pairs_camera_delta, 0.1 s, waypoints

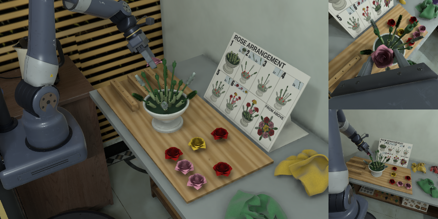R -39 -172 1574, 56 80 22, -8 31 -95, 61. Base. Camera 1841, -6 -81 -58

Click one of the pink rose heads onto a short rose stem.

position x=+0 y=+10 z=+0 grip=-10 | base forward=+0 left=+0 turn_left=+0.0
